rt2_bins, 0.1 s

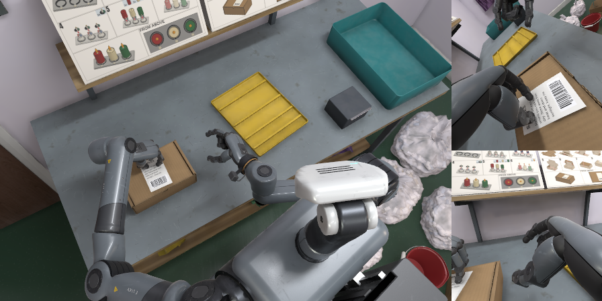R 471 -96 162, 66 41 -63, 71 -61 35, 38, tips 17 9 123, 27 84 125, 6 44 75, -13 40 67. L 573 78 91, 2 -1 -100, 12 99 -1, 9, tips 12 -28 123, 25 -64 125, 6 -44 75, -13 -41 67. Base. Camera 58 226 1189, 32 -30 -90, -64 -77 3

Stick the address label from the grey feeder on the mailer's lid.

0 129 119 130 128 128 128 152 128 128 128 128 128 128 128 128 128 128 128 128 122 129 128 128 128 128 222 129 128 128 128 128 128 128 128 128 128 128 128 128 128 128
